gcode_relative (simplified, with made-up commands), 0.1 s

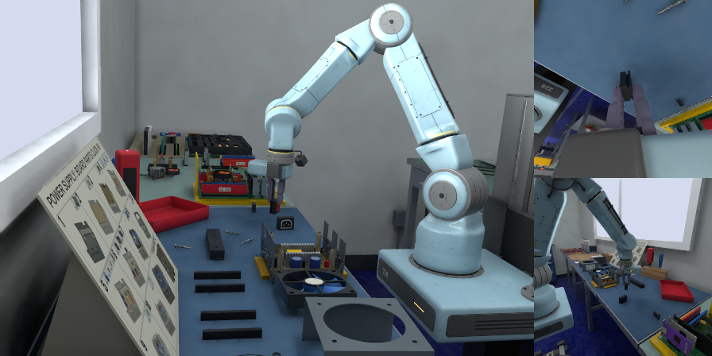R 435 -159 89, 1 0 -100, 82 -57 1, 13. Base. Camera 693 1067 411, -18 -96 -21, -98 17 6

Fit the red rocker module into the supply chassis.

G91 G1 X-7.2 Y22.0 Z6.2 A-0.1 B-0.1 C2.6 S0.1
